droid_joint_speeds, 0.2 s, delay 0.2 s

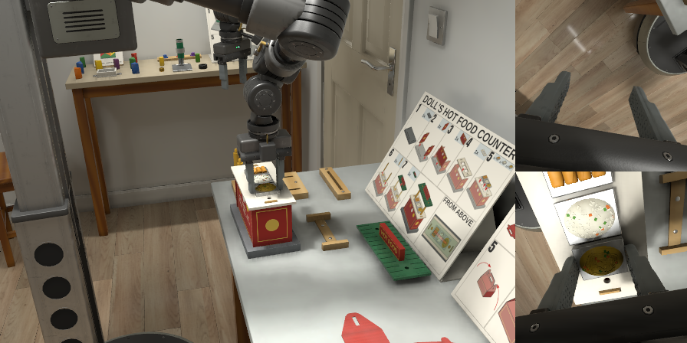R joints 72 23 -117 111 -63 -27 87, 371 -172 141, 0 0 -100, 100 -4 0, 53. L joints 89 48 -117 117 -65 -13 -80, 417 329 241, 0 0 -100, -83 -56 0, 68. Torso joints 944. Base. Camera 92 -1252 691, 21 88 -42, 97 -25 -4

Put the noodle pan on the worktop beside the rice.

[-0.01, 0.00, 0.01, -0.01, 0.00, 0.00, 0.04, 0.38, 0.00, 0.01, 0.00, 0.00, 0.00, 0.00, 0.00, 0.38, 0.000, 0.000, 0.000, 0.00]
